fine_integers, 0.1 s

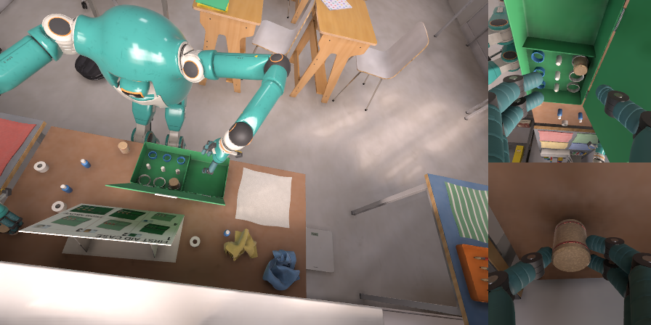R 729 -309 53, 33 -1 -94, 0 100 -1, 33, tips 0 -25 145, 12 25 146, -12 25 146. L 421 348 250, 4 -41 -91, 100 9 0, 56, tips 0 37 146, 12 -36 147, -12 -36 147. Base. Camera 790 392 1028, -45 12 -89, -11 98 18
72899,-30925,5298,45,28006,-133,3252,0,-2486,14530,1151,2470,14645,-1152,2482,14646,42131,34832,25029,18916,20613,-4116,5558,0,3683,14569,1151,-3596,14663,-1152,-3575,14654,0,0,0

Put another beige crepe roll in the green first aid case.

72030,-30430,8054,-6,28000,-123,1757,0,-1448,14219,1151,1601,14439,-1151,1606,14439,42126,34850,25025,18915,20613,-4111,5562,0,3703,14571,1152,-3628,14667,-1152,-3560,14661,9,12,0
